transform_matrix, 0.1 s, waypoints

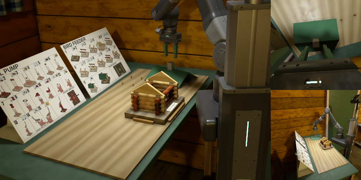R 523 232 152, 0 0 -100, 61 79 0, 50. Base. Camera -1163 256 669, 92 10 -39, 8 -100 -6
matrix: -0.795 0.607 -0.004 0.523 0.607 0.795 0.000 0.232 0.003 -0.002 -1.000 0.152; gripper: 0.050
base: 0.000 0.000 0.000

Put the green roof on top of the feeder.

matrix: -0.799 0.602 0.002 0.526 0.602 0.799 0.000 0.231 -0.001 0.002 -1.000 0.137
